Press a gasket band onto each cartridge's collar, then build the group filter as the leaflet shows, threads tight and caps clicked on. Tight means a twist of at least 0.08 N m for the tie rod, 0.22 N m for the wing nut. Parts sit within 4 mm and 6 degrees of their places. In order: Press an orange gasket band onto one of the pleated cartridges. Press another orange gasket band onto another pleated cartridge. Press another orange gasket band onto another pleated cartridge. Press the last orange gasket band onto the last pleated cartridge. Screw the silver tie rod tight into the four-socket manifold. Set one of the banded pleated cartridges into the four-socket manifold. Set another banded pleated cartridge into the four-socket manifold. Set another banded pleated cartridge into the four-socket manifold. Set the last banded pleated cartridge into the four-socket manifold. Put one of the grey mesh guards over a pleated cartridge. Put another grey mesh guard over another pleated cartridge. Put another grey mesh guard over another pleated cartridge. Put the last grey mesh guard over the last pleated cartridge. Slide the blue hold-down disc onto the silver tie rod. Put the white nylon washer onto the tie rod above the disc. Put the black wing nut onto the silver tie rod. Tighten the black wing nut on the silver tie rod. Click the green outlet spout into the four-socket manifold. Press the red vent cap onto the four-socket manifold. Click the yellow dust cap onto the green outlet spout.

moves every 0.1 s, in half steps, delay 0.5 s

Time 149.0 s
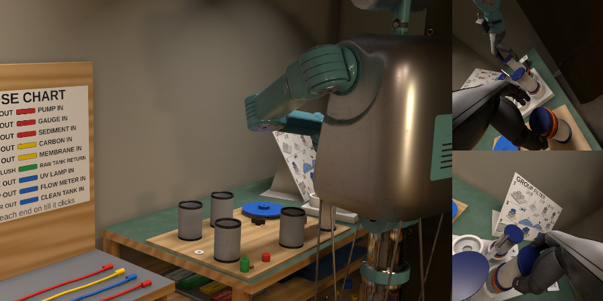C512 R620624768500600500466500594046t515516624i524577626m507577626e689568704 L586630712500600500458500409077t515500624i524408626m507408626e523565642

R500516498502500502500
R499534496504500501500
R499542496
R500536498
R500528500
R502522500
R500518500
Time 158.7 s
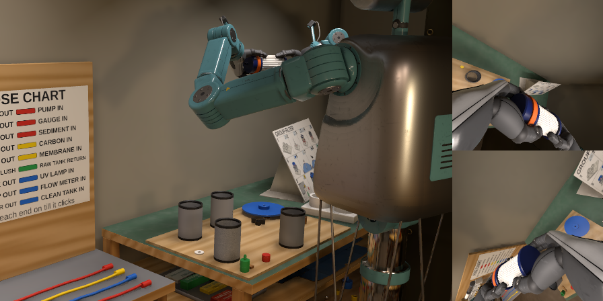C512 R537537722418500443467582547046t515517624i524578625m506578625e633567714 L524537713582500557533418453046t515483624i524422625m507422625e489558614

Lt500501500i500499500m500499500
Lt500502500i500499500m500499500
Lt500502500i500498500m500498500
Lt500503500i500497500m500498500
Lt500509500i500491500m500491500
Lt500513500i500488500m500485499
R500498500 Li500491500m500489500
Lm500496500
hold
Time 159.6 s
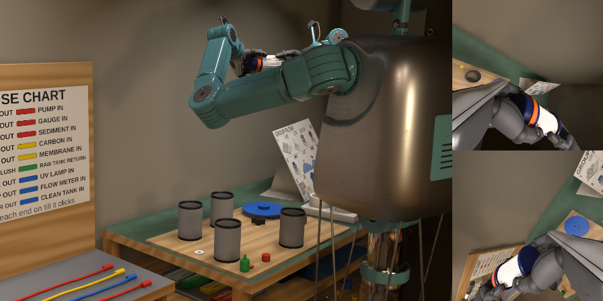C512 R537537722418500443467582547046t515517624i524578625m506577625e633567714 L524536713582500557533418453052t515485624i524419626m507419626e489558614

hold
hold
hold
R519500514 L481500486
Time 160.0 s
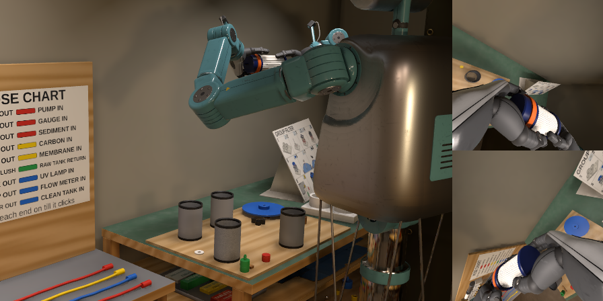C512 R537537722418500443467582547046t515517624i524578625m506577625e633567714 L524536713582500557533418453076t515497625i524408626m507406625e489558614

R541504528 L459502470
R556518541511494494500 L446510450498500502500
R561536546521488485500 L447518436497502507500
R564552549533484481500 L450532421498502509500
R564562551538482477500 L458546411496504511500
R562568550540482475500 L463552406495504513500
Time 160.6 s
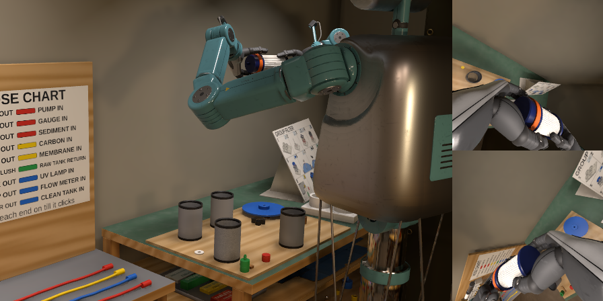C512 R540537724418500443467582547046t515517624i524578625m506577625e634567714 L522537711582500557532418453077t515499624i524407626m507407626e489558613

R562568550542480475500 L463552406493504514500
R562568548542480475500 L463552406493504514500
R562568548542480475500 L463552406495504513500
R559572544542480475500 L463552406495504513500
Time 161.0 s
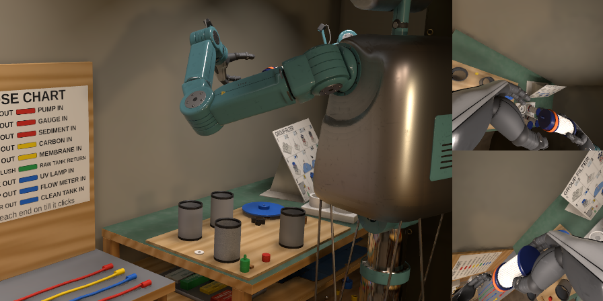C512 R553546734424519438471576558046t515517624i524578625m506577625e643565716 L511542697582505557536419454077t515499624i524407626m507407626e485560600

R554576541542482475500 L463552404493504514500
R549582538542482475500 L461552404493504514500e513448393
R544584531540482475500 L463552408495506513500e516420394
R532572524533484481500 L471542424493506516500e513416421
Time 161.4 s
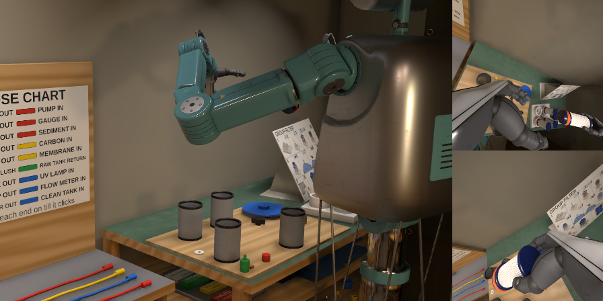C512 R566562744439550438474561575046t515517624i524578625m506577625e651562718 L503553677582515554543421457077t515499624i524407626m507407626e483561579

R522560516525486484500 L479532443492506518500e513442448
R517554513522490487500 L483528452492506518500e517498468
R517558513524490487500 L480530447490506521500e525542474
R517576511531486481500 L472536428485508534500e533558472
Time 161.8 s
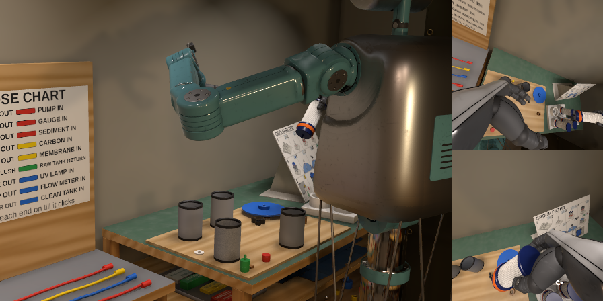C512 R578579753459577451473541587046t515517624i524578625m506577625e659563718 L495565657582526552550424459077t515499624i524407626m507407626e485555555

R516594509538482477500 L469544413480510547500
R513604505542480476500 L465548407477512554500
R509600502538482477500t500518497 L467548407475512555500
R502584500533486481500 L468550409475514555500
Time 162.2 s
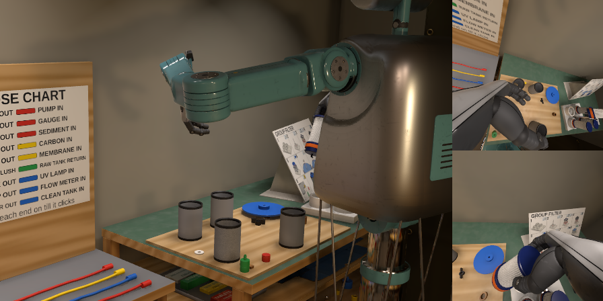C512 R584593757473589463468528591046t515517624i524578625m506577625e664565716 L490572645580538547558429460077t515499624i524407626m507407626e488544543

R500562498524490487500 L468552409475514555500
R499532496513494493500 L470552408475514555500
L472552408475512555500
R500500500 L472552410477512554500
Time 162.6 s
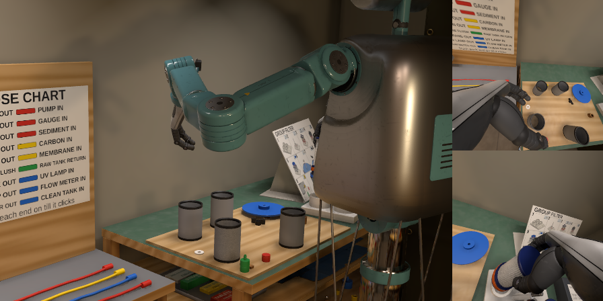C512 R588613760491599486459509591046t515517624i524578625m506577625e667570712 L483582627564568535576446464077t515499624i524407626m507407626e496556536

L473550416478512550500e593518457
L479540431482510541500e579508466
L485528452488506529500
L493516477493504514500
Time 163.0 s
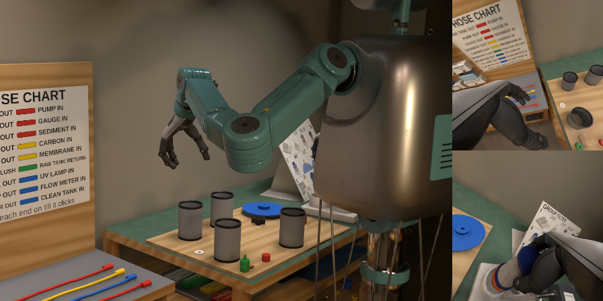C512 R588624760500600500454500589046t514517624i524578625m506577625e667575709 L475593607535592516589473463077t515499624i524407626m507407626e509564528

L499506494497502505500
L498500500
hold
hold
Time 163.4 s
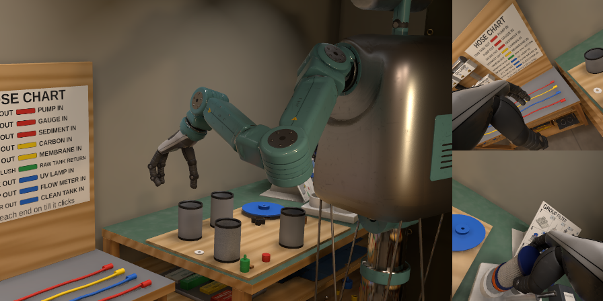C512 R588624760500600500454500589046t514517624i524578625m506577625e667575709 L469602592506600503591495459077t515499624i524407626m507407626e527569520

hold
hold
R500516498
R499534496502500500500
R502542498
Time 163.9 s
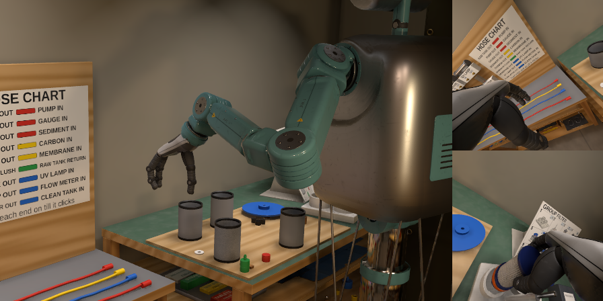C512 R588624760500600500454500589046t514517624i524578625m506577625e667575709 L468604588499600499590500457077t515499624i524407626m507407626e531569519

R500536498e499506494
R500530500
R500522500
R500518500
R500512500
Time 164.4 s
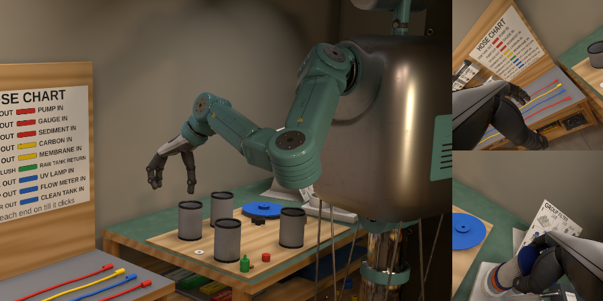C512 R588627760500600500454500589046t514517624i524578625m506577625e666577708 L468604588500600500590500457077t515499624i524407626m507407626e531569519

R500508500
hold
R500504500500500500500
hold
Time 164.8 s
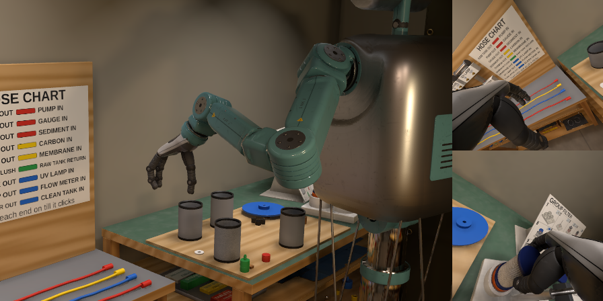C512 R588634759500600501454499589046t514517624i524578625m506577625e666578707 L468604588500600500590500457077t515499624i524407626m507407626e531569519

hold
R502502500t501509499i499496500m500495499
Rt500499500i500499500m500499500
Ri500501500m500501500
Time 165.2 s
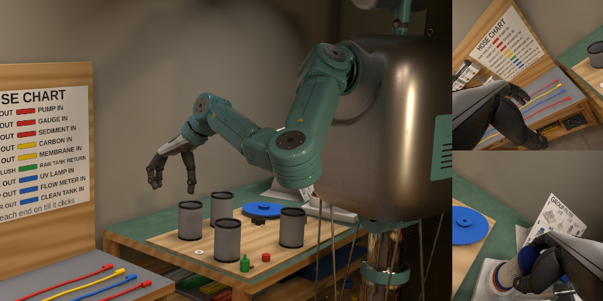C512 R588635759500600501454499589046t514517624i524578625m506577625e665578707 L468604588500600500590500457077t515499624i524407626m507407626e531569519

Rt500499500i500501500m500502500
R500500500t500499500i500502500m500502500
R500500500t500498500i500503500m500503500
Rt500491500i500509500m500508500
Rt501488500i500511500m500511500
hold
Rt501495500
hold
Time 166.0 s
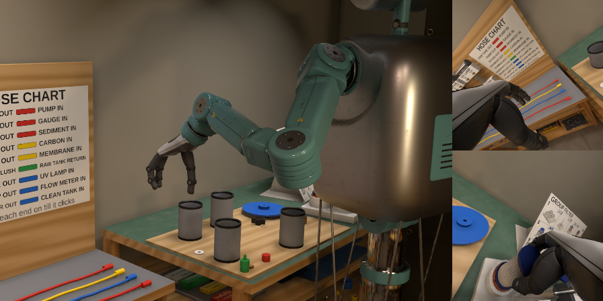C512 R588635759500600501454499589051t514514624i524580625m506580625e665579707 L468604588500600500590500457077t515499624i524407626m507407626e531569519

R500496500
R500474500
R500448498
R495430489500494500500
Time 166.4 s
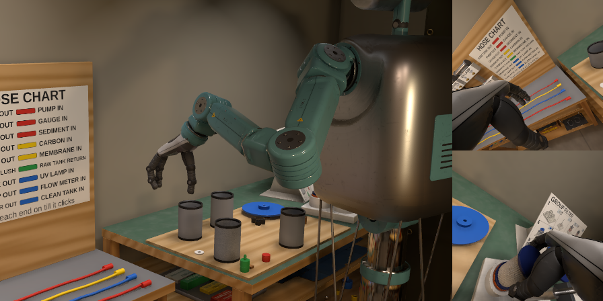C512 R588635759500600501454499589072t515503624i524591626m506591625e665579707 L468604588500600500590500457077t515499624i524407626m507407626e531569519

R488426474500486500500t500497500i500503500m500503500
R478446445500482500500t500493500i500507500m500507500
R466472417498478500500
R460492400498478498500
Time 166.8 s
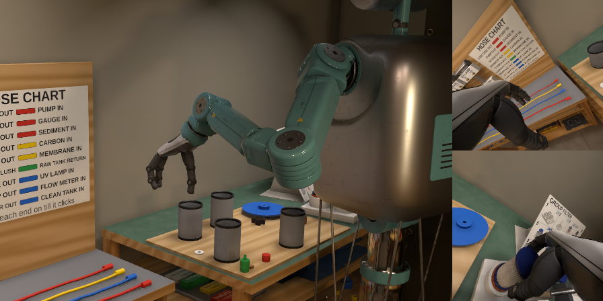C512 R588632759500600501454499589074t515502624i524591626m506591625e666578707 L468604588500600500590500457077t515499624i524407626m507407626e531569519

R457498395500476498500e487514495
R454502393500476500500e480516494
R454500393498476500500
R456500393498476500500
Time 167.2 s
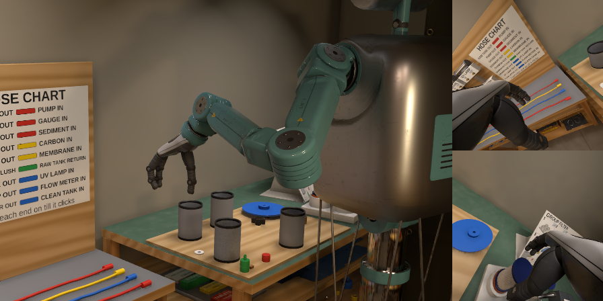C512 R584619751500600502445499584083t515498624i524596626m506596625e668574709 L468604588500600500590500457077t515499624i524407626m507407626e531569519

R456500393498476498500
R457500395498476498500
R457500395500476500500
R456500393500476500500
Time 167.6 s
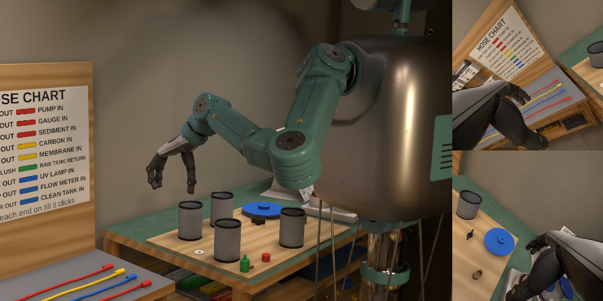C512 R577618732500600502434499575088t515495624i524598625m506598625e666577707 L468604588500600500590500457077t515499624i524407626m507407626e530569519

R456502393498478500500
R457506395498478500500e443520476
R457518399498476500500e447518475
R463544414500476500500
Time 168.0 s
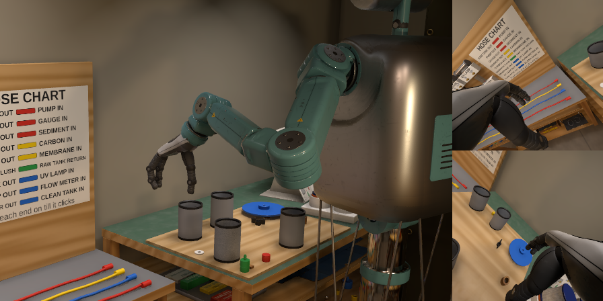C512 R566618707500600501420500560088t515495624i524598625m506598625e658583705 L468604588500600500590500457077t515499624i524407626m507407626e530569519

R473570432500478500500
R485576460498480500500
R494564483498484500500
R500538498
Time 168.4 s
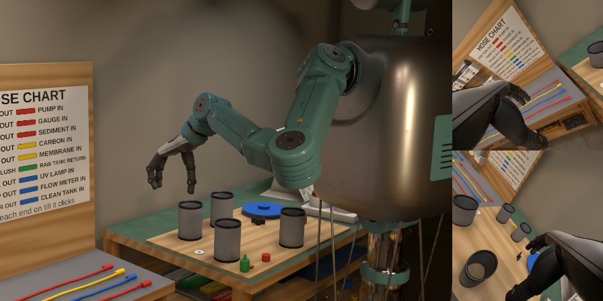C512 R558619688500600500412500548088t515495624i524598625m506598625e647588699 L468604588500600500590500457077t515499624i524407626m507407626e530569519

R500516500
hold
hold
hold
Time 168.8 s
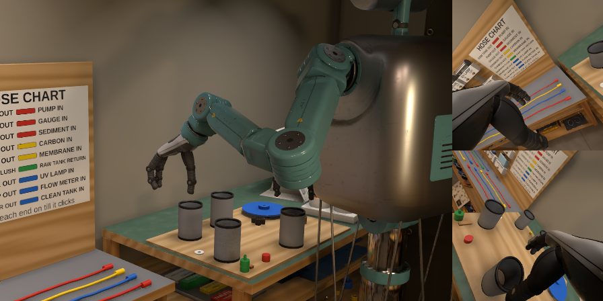C512 R552633673500600500405500532088t515495624i524598625m506598625e642592693 L468604588500600500590500457077t515499624i524407626m507407626e530569519

R500518502
R500536502
R500542500
R500538498
R500524500
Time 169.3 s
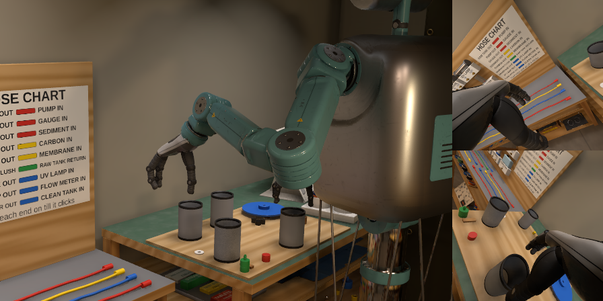C512 R552636673500600500405500530088t515495624i524598625m506598625e643593693 L468604588500600500590500457077t515499624i524407626m507407626e530569519

hold
hold
Rt500503500i500498500m500497500
Rt500508500i500492500m500492500
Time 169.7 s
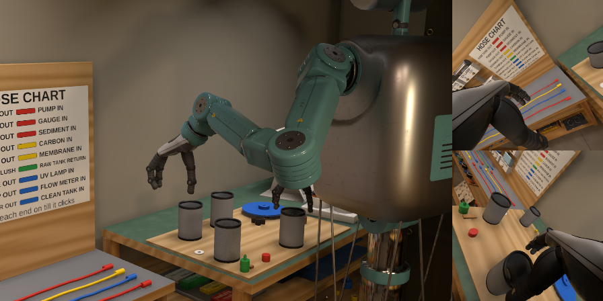C512 R552641673500600500405500531088t515495624i524598625m506598625e644594691 L468604588500600500590500457077t515499624i524407626m507407626e530569519

Rt500512500i500488500m500488500
Rt500508500i500493500m500494500
Ri500499500
Rt500507500i499499500m500498499
Rt500510500i499497500m500496499
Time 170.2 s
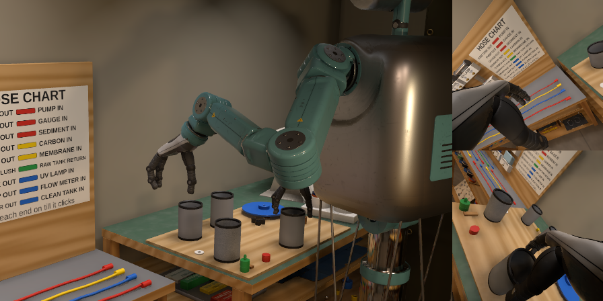C512 R552645673500600500405500530087t515496624i524598626m506598625e644595690 L468604588500600500590500457077t515499624i524407626m507407626e530569519

Ri499496500
Rt500511500i500493500m500493500
hold
hold
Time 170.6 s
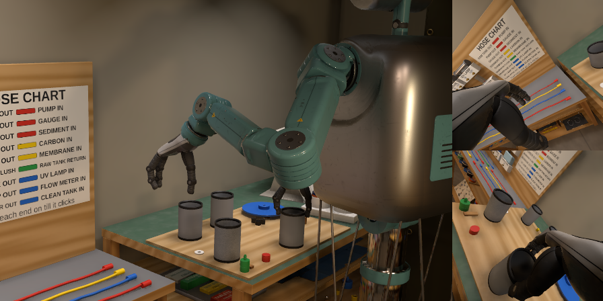C512 R552645673500600500405500530071t515504624i524590626m506590625e644595690 L468604588500600500590500457077t515499624i524407626m507407626e530569519

R500476500t501511500e496492511
R500450502500504500500e493488516
R502422508500512500500e489486517
R506406517500518500500
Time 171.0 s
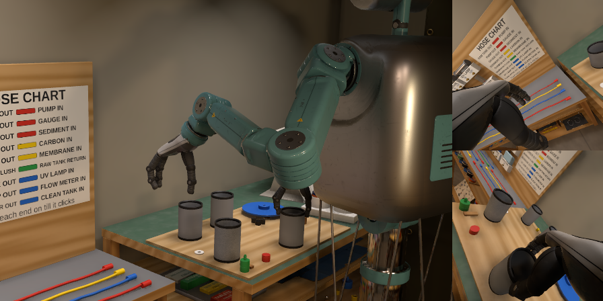C512 R552645673500600500405500530069t515505624i524589625m506589625e644595690 L468604588500600500590500457077t515499624i524407626m507407626e530569519

R513402532500520500500
R519408547500520500500
R526422564500522498500
R532436579500522498500
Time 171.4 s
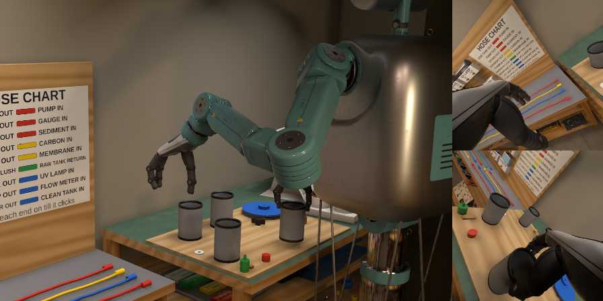C512 R552638673500600500405500532069t515505624i524589625m506588625e644594692 L468604588500600500590500457077t515499624i524407626m507407626e531569519

R536454588502520500500
R539466594502520500500e541468536
R540474598500522500500
R540476598500522500500
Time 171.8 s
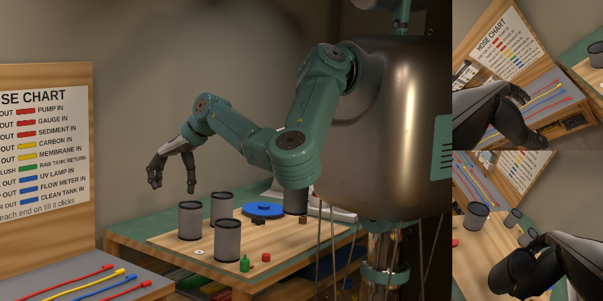C512 R555618681499600500411500546068t515505624i524589625m506588625e643590696 L468604588500600500590500457077t515499624i524407626m507407626e531569519

R540480598500522498500
R540480598502520498500
R540480598502520500500
R540480598502522500500
